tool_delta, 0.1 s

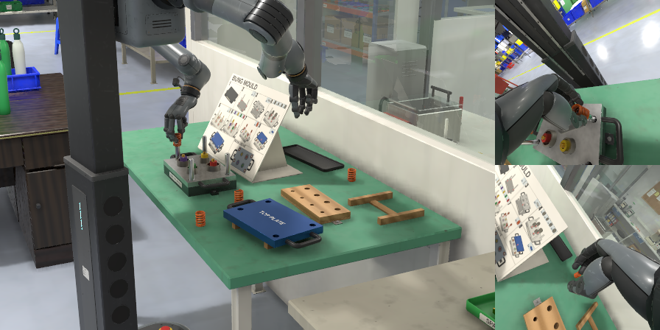R 157 576 2136, 0 100 1, 53 -1 85, 24, tips 17 26 124, 25 67 124, 6 67 124, -13 40 66. L -237 701 2294, 0 100 1, 52 -1 85, 20, tips 17 -27 124, 25 -63 124, 6 -63 126, -14 -43 56. Base. Camera 828, 0 33 94, 100 1 0

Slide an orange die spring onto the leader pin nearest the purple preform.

Rt500500500i500500500m500500500r500500500 L501500519500500500485t503483495i499507498m500511495r500500500 B500500500
